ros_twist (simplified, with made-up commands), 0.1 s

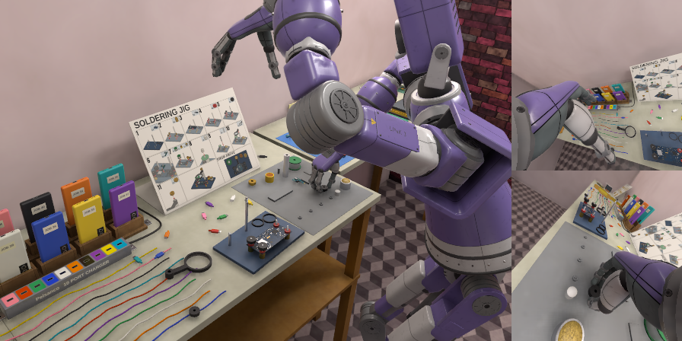R 282 -306 16, 0 0 -100, 76 65 0, 25, tips 15 27 124, 24 67 125, 6 68 125, -10 40 65. L 464 111 541, 0 0 -100, -100 0 0, 96, tips 15 12 123, 21 -106 124, 4 -106 125, -13 -107 122. Base. Camera 281 1041 877, 14 -84 -52, -98 -19 3

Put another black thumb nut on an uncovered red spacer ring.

right_twist: {linear: {x: 0.000, y: 0.000, z: 0.000}, angular: {x: 0.00, y: 0.00, z: 0.00}}
right_gripper: {position: 0.020}
right_thumb: {thumb_x: 0.000, thumb_y: 0.012, thumb_z: 0.005}
right_index: {index_x: 0.000, index_y: 0.000, index_z: 0.000}
right_middle: {middle_x: 0.000, middle_y: 0.000, middle_z: 0.000}
right_ring: {ring_x: 0.000, ring_y: 0.000, ring_z: 0.000}
left_twist: {linear: {x: 0.000, y: 0.000, z: 0.000}, angular: {x: 0.00, y: 0.00, z: 0.00}}
left_gripper: {position: 0.096}
left_thumb: {thumb_x: 0.000, thumb_y: 0.000, thumb_z: 0.000}
left_index: {index_x: 0.000, index_y: 0.000, index_z: 0.000}
left_middle: {middle_x: 0.000, middle_y: 0.000, middle_z: 0.000}
left_ring: {ring_x: 0.000, ring_y: 0.000, ring_z: 0.000}
cmd_vel: {linear: {x: 0.000, y: 0.000}, angular: {z: 0.00}}
